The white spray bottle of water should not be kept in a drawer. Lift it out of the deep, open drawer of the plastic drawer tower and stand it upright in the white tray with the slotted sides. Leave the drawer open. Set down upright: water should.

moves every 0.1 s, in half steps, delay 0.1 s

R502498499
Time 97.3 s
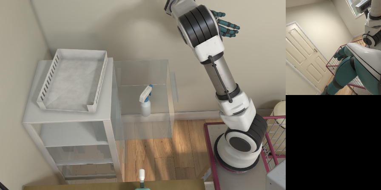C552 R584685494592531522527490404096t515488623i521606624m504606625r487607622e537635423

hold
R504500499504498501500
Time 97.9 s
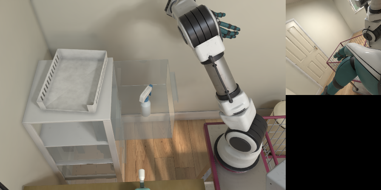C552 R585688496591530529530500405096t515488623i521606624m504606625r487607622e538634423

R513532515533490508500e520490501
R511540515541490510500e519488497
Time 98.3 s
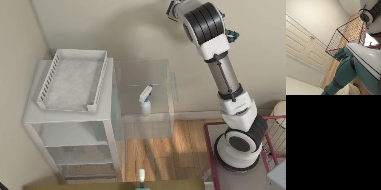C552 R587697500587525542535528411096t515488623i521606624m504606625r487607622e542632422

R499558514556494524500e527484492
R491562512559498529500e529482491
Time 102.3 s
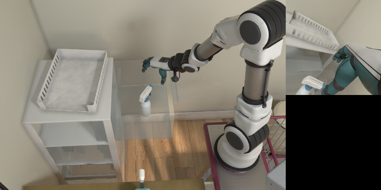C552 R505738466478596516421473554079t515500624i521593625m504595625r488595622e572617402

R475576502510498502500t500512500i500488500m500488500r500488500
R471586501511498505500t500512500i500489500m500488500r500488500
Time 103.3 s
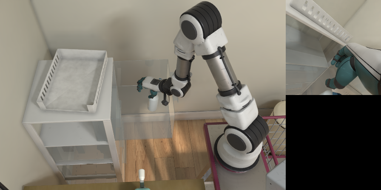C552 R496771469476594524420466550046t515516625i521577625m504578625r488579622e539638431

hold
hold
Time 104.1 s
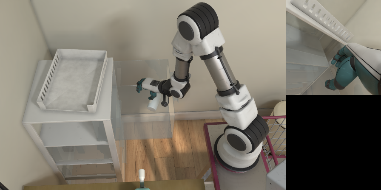C552 R495772469475594524420466550047t515516624i521578625m504578625r488579622e538639432

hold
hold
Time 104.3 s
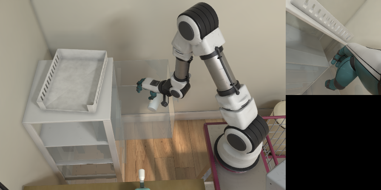C552 R495772469475594524420466550047t515516624i521578625m504578625r488579622e538639432

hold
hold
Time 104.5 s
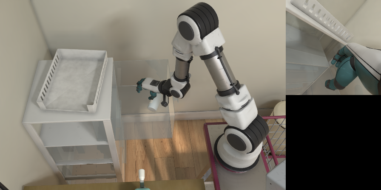C552 R495772469475594524420466550047t515516624i521578625m504578625r488579622e538639432

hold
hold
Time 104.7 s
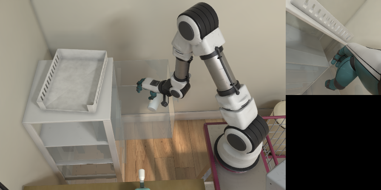C552 R495772469475594524420466550047t515516624i521578625m504578625r488579622e538639432

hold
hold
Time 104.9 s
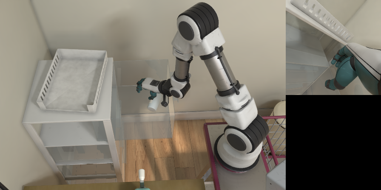C552 R495772469475594524420466550047t515516624i521578625m504578625r488579622e538639432

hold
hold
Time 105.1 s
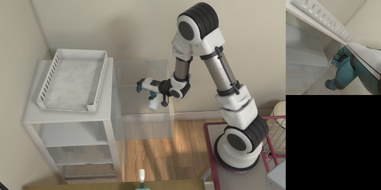C552 R495772469475594524420466550047t515516624i521578625m504578625r488579622e538639432

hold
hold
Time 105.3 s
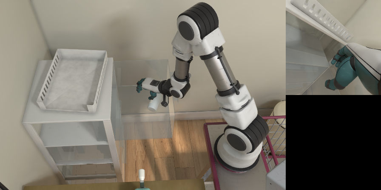C552 R495772469475594524420466550047t515516624i521578625m504578625r488579622e538639432

R504500501499500498500t500490500i500509500m500510500r500509500
R505504505495498495500t500488500i500512500m500512500r500511500
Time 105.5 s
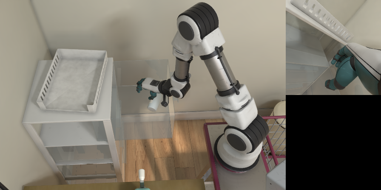C552 R495772469476594524420467550051t515514625i521580626m504580625r488581622e539639432

R505506512490498491500m500510500
R506510516486500488500
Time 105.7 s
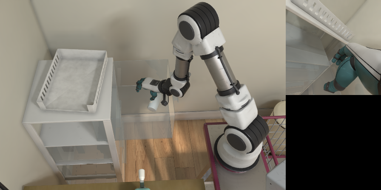C552 R496773470479596520419471551069t515505625i521589626m504589625r488589622e540638433

R509518523481498483500
R510524527477498478500r500501500
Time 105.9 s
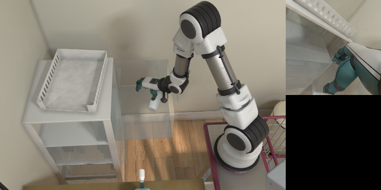C552 R497776472484598514417479552071t515504624i521590625m504590625r488590622e541638434

R511526531475498475500
R511526531473498475500
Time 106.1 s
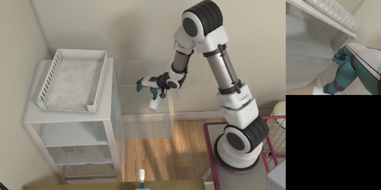C552 R498779475492600505416491553071t515504624i521590625m504590625r488591622e543639437

R513528532473498475500
R514528534474498473500
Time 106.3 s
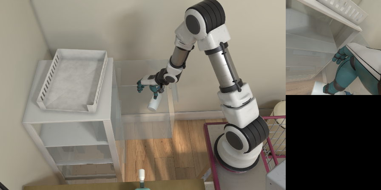C552 R500782478501600495415504552071t515504624i521590625m504590625r488591622e548641443

R513528532476498473500
R514530534476498473500
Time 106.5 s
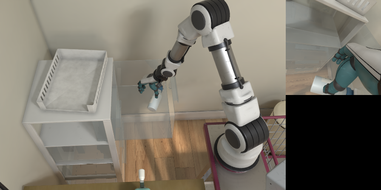C552 R501785481511598486416517551071t515504624i521590625m504590625r488591622e555645451

R512528534477498478500
R513526530478498480500
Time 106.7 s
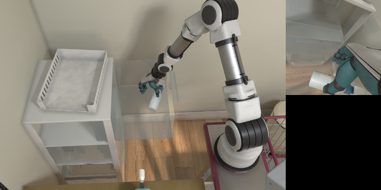C552 R503789485520596478417528548071t515504624i521590625m504590625r488591622e567653463

R514532520478498480500
R514540510481498483500
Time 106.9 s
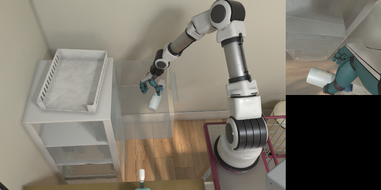C552 R504792487526592471419538545071t515504624i521590625m504590625r488591622e573662471

R516546500488500489500
R517546490495500495500
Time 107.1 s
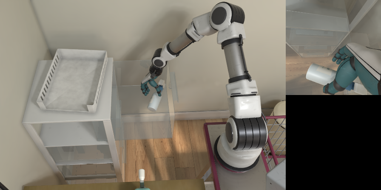C552 R505796487530589467421543543071t515504624i521590625m504590625r488591622e574665473

R514538487
R511528488
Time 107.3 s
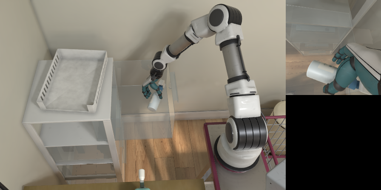C552 R507801486531588466421545543071t515504624i521590625m504590625r488591622e572669476

R509518490
R506512493
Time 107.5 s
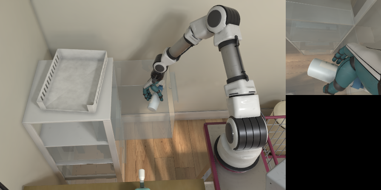C552 R508804485531589466421545543071t515504624i521590625m504590625r488591622e571670476

R503504497
hold
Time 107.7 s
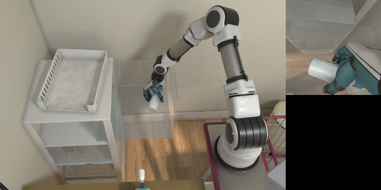C552 R508805485531589466421544543071t515504624i521590625m504590625r488591622e570671476

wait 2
Rt500505500i500495500m500495500r500495500
hold
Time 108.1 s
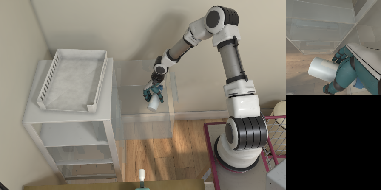C552 R508805485531589466421544543071t515504624i521590625m504590625r488591622e570670476

Rt500505500i500495500m500495500r500495500
Rt500504500i500495500m500495500r500495500
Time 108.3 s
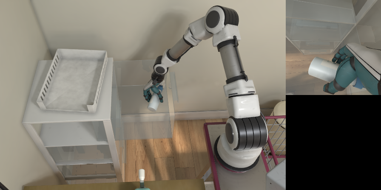C552 R508805485531589466421544543063t515508624i521586625m504586625r488586622e570670476

Rt500504500i500495500m500495500r500495500
Rt500504500i500495500m500495500r500495500
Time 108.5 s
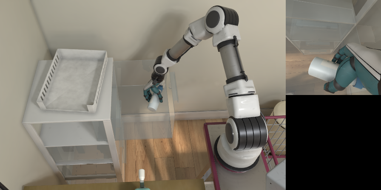C552 R508805485531589466421544543058t515510624i521583625m504583625r488584622e570670476

Rt500504500i500495500m500495500r500495500
Rt500504500i500495500m500495500r500495500
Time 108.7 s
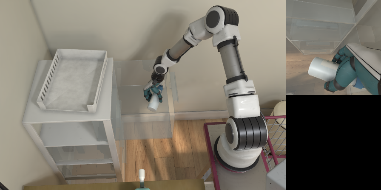C552 R508805485531589466421544543053t515512624i521580625m504580625r488581622e570670476

Rt500504500i500495500m500495500r500495500
Rt500499500i500495500m500495500r500495500
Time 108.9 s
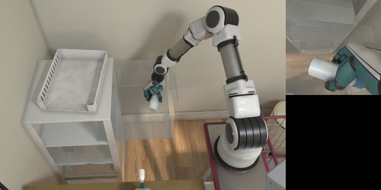C552 R508805485531589466421544543049t515513624i521577626m504577625r488577622e570670476

Rt500504500i500497500m500499500r500495500
Rt501516498i500493499m500497499
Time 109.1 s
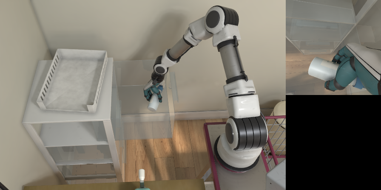C552 R508805485531589466421544543048t515512625i521576626m504575625r488575622e570670476

Rt502528495i500489498m500496499r500497499
Rt502529494i500486497m500494498r500495499
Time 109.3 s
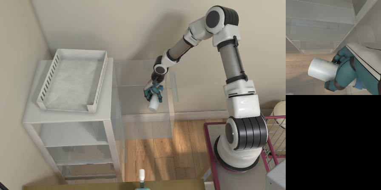C552 R508805485531589466421544543046t515514625i521575626m504575625r488574622e570670476

R500490498t502530493i499483496m500491498r500495499
R497482495501498502500
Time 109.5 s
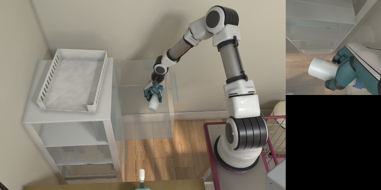C552 R508805485531589466421544543045t515515624i521576626m504575625r487574622e571670476

R492466490503496503500
R487450485505494503500e506468483
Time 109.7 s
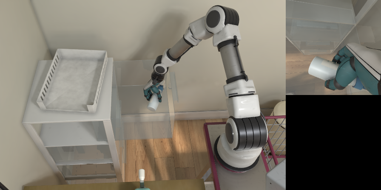C552 R508803484531589467421543542045t516515624i520575625m504575625r487574622e571668475

R482428479509490504500
R479408478513486507500
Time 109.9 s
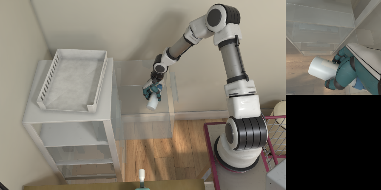C552 R506798483531590469419542541045t516515624i520575625m504575625r487574622e572663472

R475398477518480509500
R476398482522476512500
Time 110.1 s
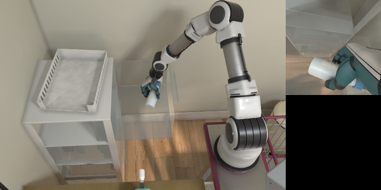C552 R504788481530592476416537539045t516515624i520575625m504575625r487574622e572655466

R477402484524472512500
R480408489523472514500e525442448
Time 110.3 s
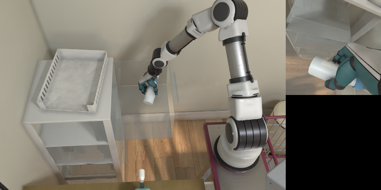C552 R501779480528595486411531534045t516515625i520575625m504575625r487574622e573647459

R480412489525472514500t500529493e525448450
R482416491525472514500
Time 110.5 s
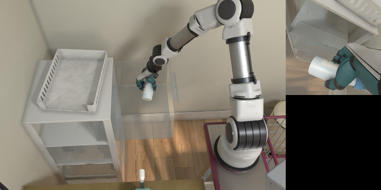C552 R498770479524597497407524527045t516515625i520575625m504575625r487574622e576642454

R477414492525472514500
R475420494523472514500
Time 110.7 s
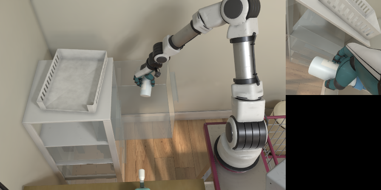C552 R496761479519598509403517519045t515515624i520575625m504575625r487574622e578637448

R471420493525472514500
R469422492525472514500
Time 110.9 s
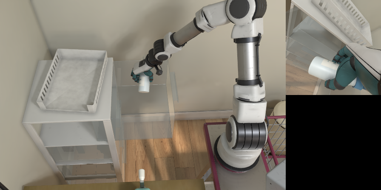C552 R493753479512597519401511510045t515515625i520575625m504575625r487574622e580633444

R467422494525472514500
R463424499525474514500
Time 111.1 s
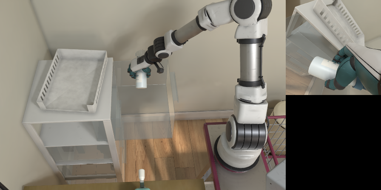C552 R489746479506596529400505501045t515515625i520575625m504575625r487574622e582631440

R459428498525472514500
R455430497525472514500
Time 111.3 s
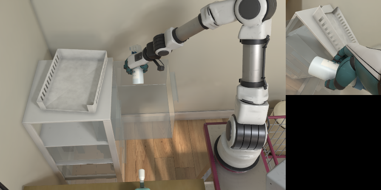C552 R484738479498593537400501492045t515515625i520575625m504575625r487574622e583629437

R451436498525472514500
R443442496525472514500
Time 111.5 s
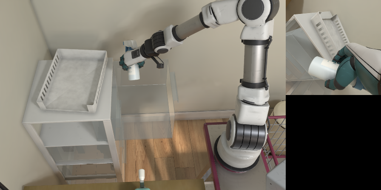C552 R479731480489589545402497481045t515515625i520575625m504575625r487574622e583628436

R438454493525472514500
R432460492525472514500t499529493r501495499
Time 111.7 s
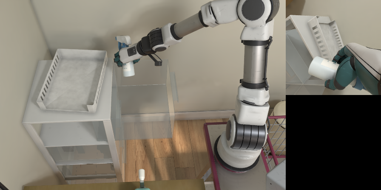C552 R473726480480584551404495472045t515515625i520575625m504575625r487574622e580627434

R425468488525472514500
R418476490525472514500
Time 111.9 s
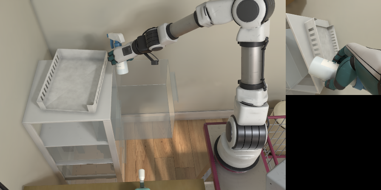C552 R465723479471578556408493461045t515515625i520575625m504575625r487574622e574627432

R410484488525472514500
R404492487527472515500
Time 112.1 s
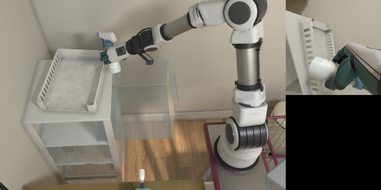C552 R455721479462571559413493452045t515515625i520575625m504575625r488574622e567628432

R405496485525472514500
R401500484525472514500
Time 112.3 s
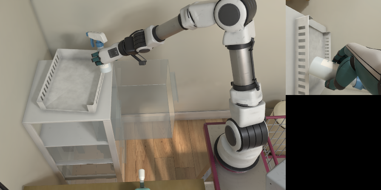C552 R448720478455566560417493445045t515515625i520575625m504575625r488574622e564629433

R404506487525474514500
R405514485525474514500
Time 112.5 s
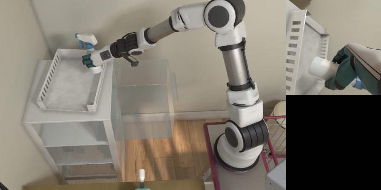C552 R434721477444556561425496435045t515515625i520575625m504575625r488574622e553635437

R422532489519478513500
R446552493514484510500
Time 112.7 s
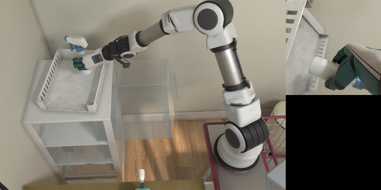C552 R424723476436548560431498428045t515515625i520575625m504575625r488574622e546640441

R468564494509490506500
R485562494
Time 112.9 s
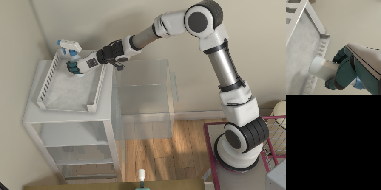C552 R419729475432544559435499424045t515515625i520575625m504575625r488574622e541645444

R499554498502498500500
R502540499e484526517
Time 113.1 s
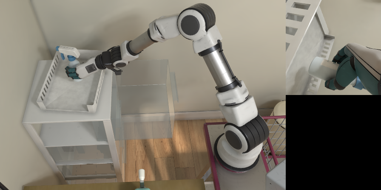C552 R417736475431543558436500423045t515515625i520575625m504575625r488574622e538648445

R503530497e488522516
R503518497
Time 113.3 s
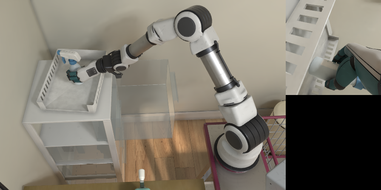C552 R417740475431543558436500423045t515515625i520575625m504575625r488574622e537651447

R503510497
hold
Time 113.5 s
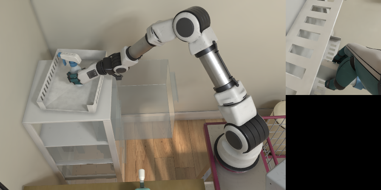C552 R417742475431543558436500423045t515515625i520575625m504575625r488574622e536651447

Rt498529493
hold
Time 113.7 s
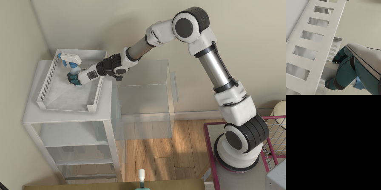C552 R417743475431543558436500423045t515515625i520575625m504575625r488574622e536651447

hold
hold
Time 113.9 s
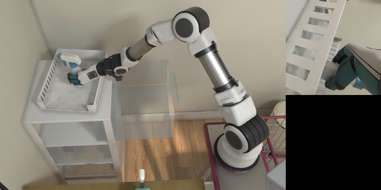C552 R417743475431543558436500423045t514515624i520575625m504575625r488574622e536651447

R502496499
R502500499501500502500
R502506499501500504500
